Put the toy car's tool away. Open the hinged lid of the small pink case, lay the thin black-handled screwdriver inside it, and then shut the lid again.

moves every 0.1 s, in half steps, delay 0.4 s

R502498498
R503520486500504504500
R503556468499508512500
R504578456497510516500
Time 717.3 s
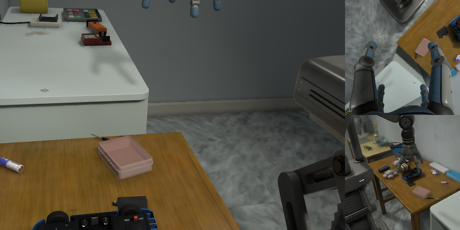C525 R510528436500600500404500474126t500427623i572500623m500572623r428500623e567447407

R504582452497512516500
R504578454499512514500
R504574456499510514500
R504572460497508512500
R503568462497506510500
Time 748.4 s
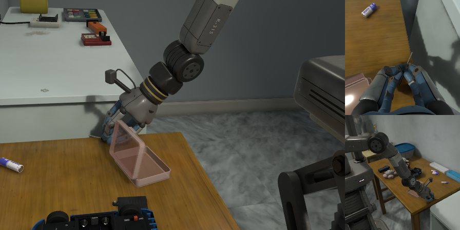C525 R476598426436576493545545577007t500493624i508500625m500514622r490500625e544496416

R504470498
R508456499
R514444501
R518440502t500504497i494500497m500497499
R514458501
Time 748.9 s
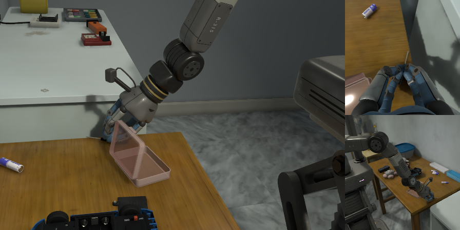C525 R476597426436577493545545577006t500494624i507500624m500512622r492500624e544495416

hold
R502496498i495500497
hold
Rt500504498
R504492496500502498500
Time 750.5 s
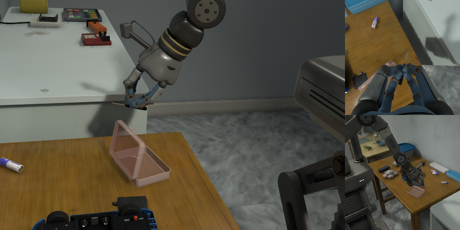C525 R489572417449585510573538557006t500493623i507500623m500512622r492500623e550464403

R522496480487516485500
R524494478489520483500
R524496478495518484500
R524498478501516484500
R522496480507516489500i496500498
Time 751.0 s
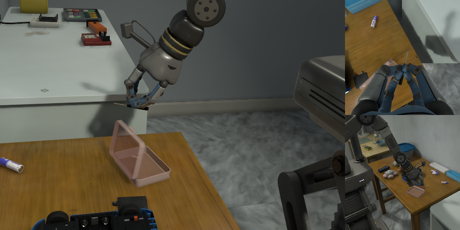C525 R490572416451587509575537554006t500493623i507500623m500512622r492500623e550463402

R524498480513516491500t500502498
R526500476517516493500
R526504476518516498500
R524508476520514502500
R522514476520512506500
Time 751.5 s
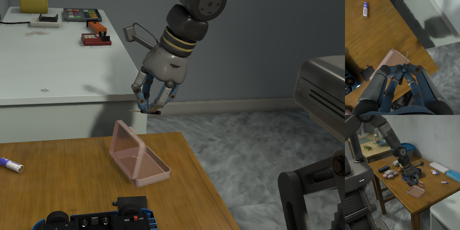C525 R496572411466593513588527540006t500493623i507500623m500512622r493500623e551460397

R516520479519512512500
R509526487514512519500
R501530492510510525500
R499532494504510528500
R497532494495512534500
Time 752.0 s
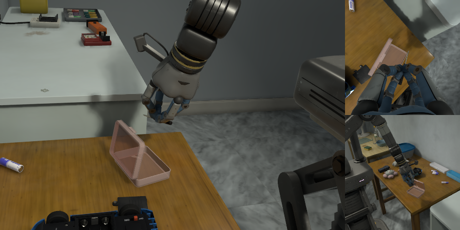C525 R502574405470590532593519532007t500492622i507500623m500512622r493500623e550461386

R496526496489510529500
R498512496492504517500i497500498
hold
R502498500
hold
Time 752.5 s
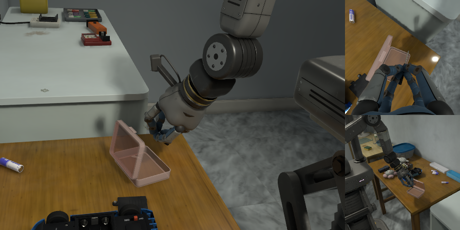C525 R502582403455579542589538524007t500492622i507500623m500512622r493500623e544471380

hold
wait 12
R496516498
R490532497r505500497
R488538495
R488536495498500500500
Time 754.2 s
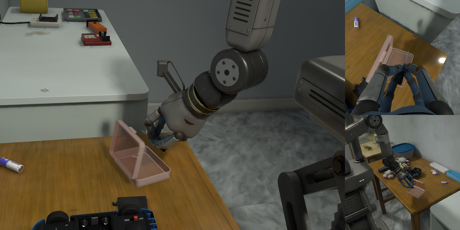C525 R501584402450576540586546521007t500492622i507500622m500512622r493500623e543473380

R492532495
R494528497
R496522498
R500516498
R502508498t500505498i494500497m500494497r507500496
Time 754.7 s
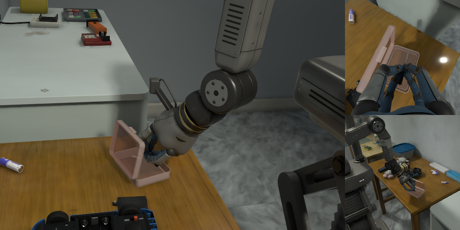C525 R498593401450577540587545521007t500492622i507500622m500512623r493500623e541481380

Rt500509495i487500492m500488493r513500492
Rt500512494i484500490m500485491r516500490
Ri484500491
Rt500512494
R502500500r515500491
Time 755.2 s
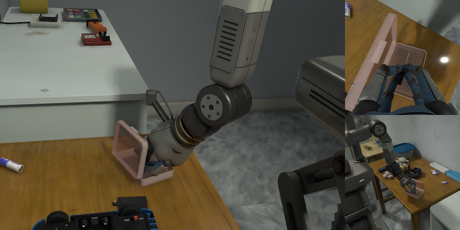C525 R498597401450577540586546521007t500493622i507500622m500512623r493500622e539487379

R500498502t500506496i491500494m500490494r509500494
R498496504t500495499i504500499m500499498r497500499
R498496504t500488500i513500501m500505500r488500501
R500492504t500488501i514500501m500507501r487500501
R504476504t500492501r489500502
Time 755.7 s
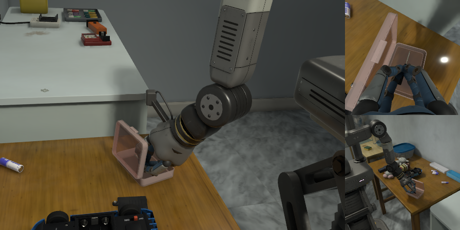C525 R498597401450577540587545521006t500494623i505500622m500512623r494500622e539487379

R507460507i505500501r495500501
R515446509m500501500
R523434514
R529426517
R529428517
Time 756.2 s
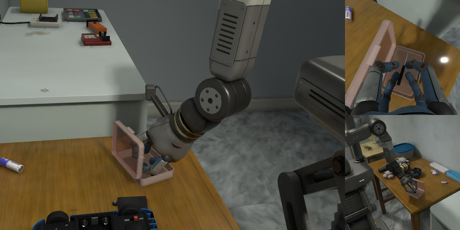C525 R497594402450577540587546521024t500481623i518500623m500518623r482500623e540485380

R519454512
hold
hold
hold
R488492495509474489500t500494500i506500500m500506500r494500500
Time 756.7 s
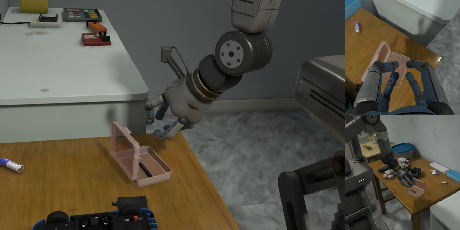C525 R503577406450577539586546521024t500481623i519500623m500519623r481500623e546468383

R477486490518448477500t500482500i518500500m500518500r482500500
R473482490522436474500t500471500i529500500m500529500r471500500
R471482491522434476500t500476500i526500500m500526500r474500500
R471482491520434478500
R473484490520432478500
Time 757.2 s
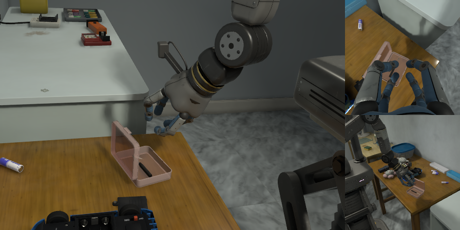C525 R502576405449578537585539534030t500478623i521500623m500521623r479500623e547466384

R473484490522430478500t500498500
R471484489522428480500
R471484489522426482500
R471486489520428484500
R478490494513448489500
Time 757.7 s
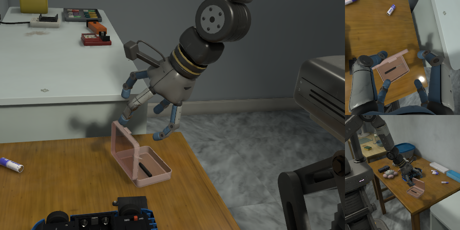C525 R494572402449584521553511584085t500451623i549500624m500549623r451500623e549462388

R488494495509470493500
R494494495506480497500
R494494495504480496500
R494496497504482496500
R494498499504482496500
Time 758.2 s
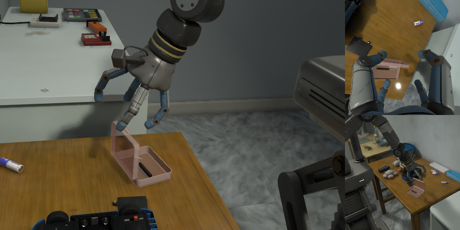C525 R487569400453588507499491600086t500450623i550500624m500549623r450500623e550461392

R494496497504482496500
R494496497507482495500
R488496495512466495500
R479494492521442494500
R471494487527424494500
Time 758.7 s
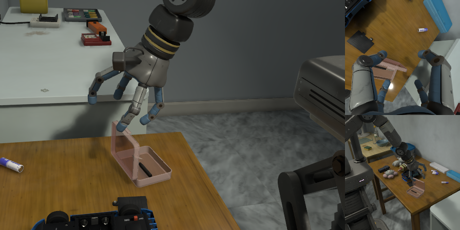C525 R484569399455589503481487597086t500450623i550500624m500549623r450500623e549462393

R469496487528418496500
R469494487532418501500
R469494487534418503500
R469496487536418505500
R471498487538420507500
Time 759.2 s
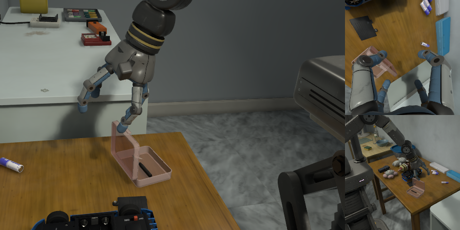C525 R479568396460592498437474573086t500450623i550500624m500549623r450500623e548465393

R473514486528442504500
R477540486512474499500
R508544505505494494500
R552526531501500490500
R571510542499500488500
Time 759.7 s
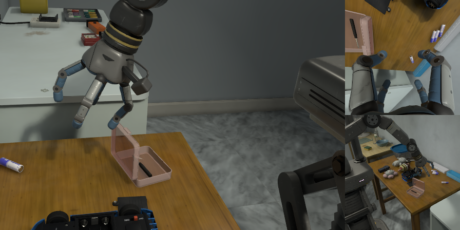C525 R470568393458591498409458501086t500450623i550500624m500549623r450500623e545470391

R563510536501500486500
R540512522501500490500
hold
hold
R502496500
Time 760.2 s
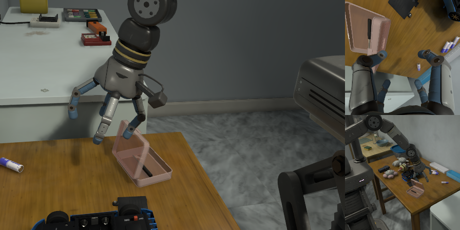C525 R478576398466594498406466494086t500450623i550500624m500549623r450500623e543473393

Rt500499500m500501501r499500500
R513508507500502496500t500496500i503500500m500504501r497500500
R530526519501504492500m500503500
R538536521501502492500r497500500
R532538519501500494500
R523534512
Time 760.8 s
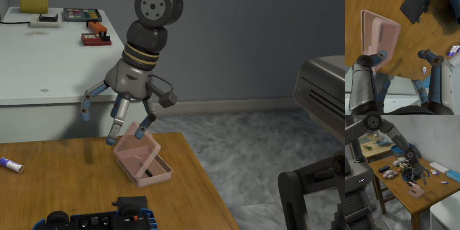C525 R482578400469595498405469494087t500450623i550500624m500550623r450500623e544472395

R514528505
R508522503
R504516500
R502520500
R500520500
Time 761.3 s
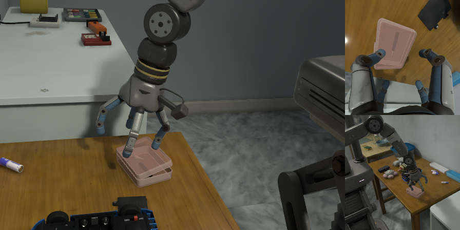C525 R489587405474597499403474495093t500447623i552500624m500553623r447500623e543476398

R500522500
Rt500496501
hold
Rt500494502
R496518498t500493502
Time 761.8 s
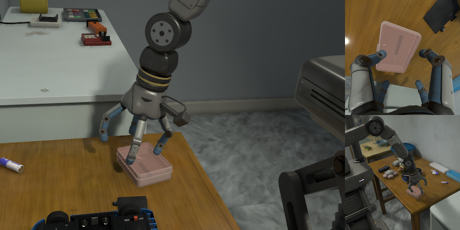C525 R490590405476597499403476496090t500449622i552500624m500553623r447500623e542479399

R496512498t500492502
R496504498t500491501
R486502503499498510500t500491501
R471500509499496512500t500492500
R460502517499494514500t500495500
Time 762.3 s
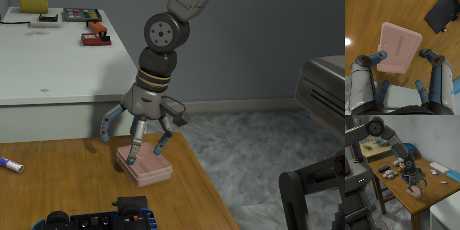C525 R490590405478597500403478496089t500451623i552500624m500553623r447500623e542479398

R456502518499492516500
R465494513501494514500t500504501
R480482504t500507501
R492478499t500507501
R500482498t500505500
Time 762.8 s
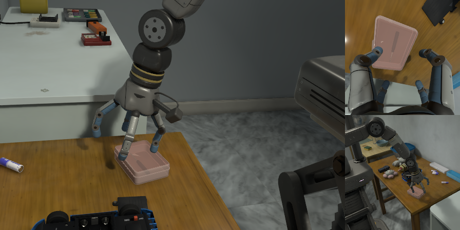C525 R485589407474596498404474495101t500439623i552500624m500553623r447500623e542481400

hold
hold
R504494500t500498500i503500500m500502500r498500500
R516476499500498502500t500487500i514500500m500513500r487500500
R530456501m500513500
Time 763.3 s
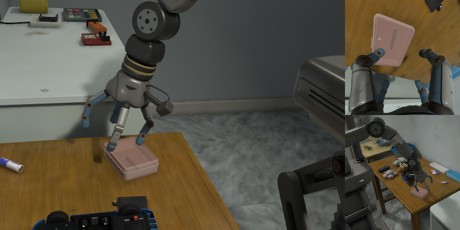C525 R480586409468595498406468492094t500445624i552500624m500553623r447500623e542480401

R550450500500500498500t500491499i510500499
R570454498501500494500
R581460497501500492500
R583462497501500490500
R585464497501500490500
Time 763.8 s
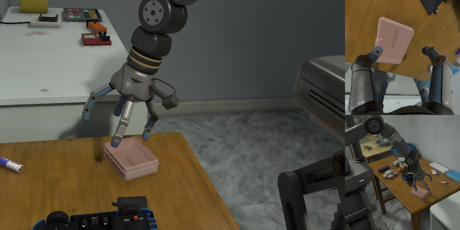C525 R483581409467594498406467491112t500437624i563500624m500562624r438500624e544474401

R578466499501500492500
R550478500501500494500
hold
R504500498
hold
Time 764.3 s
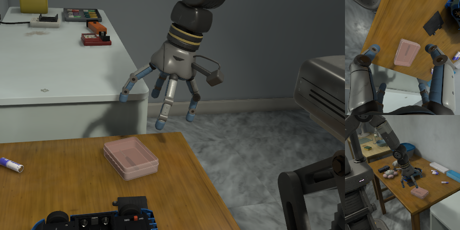C525 R504570409474596498404474491118t500434623i566500623m500566623r434500623e554458400

hold
hold
hold
hold
hold
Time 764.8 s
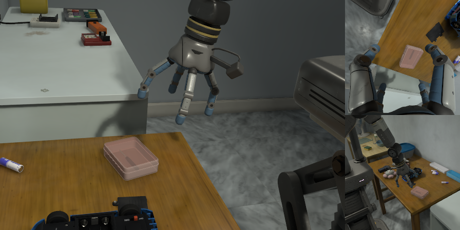C525 R510568409476597499403476491118t500434623i566500623m500566623r434500623e557454400

hold
hold
hold
hold
hold
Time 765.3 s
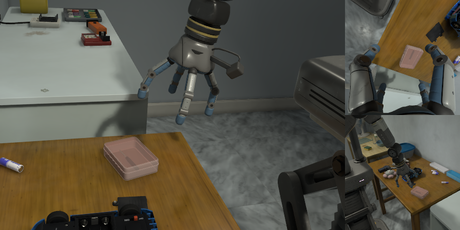C525 R510568409476597499403476491118t500434623i566500623m500566623r434500623e557454400

hold
hold
hold
hold
hold
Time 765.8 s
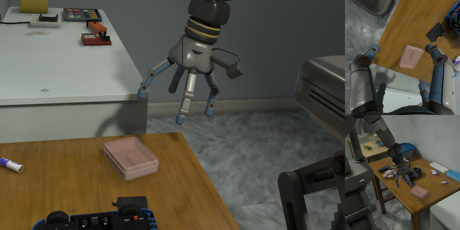C525 R510568409476597499403476491118t500434623i566500623m500566623r434500623e557454400

done
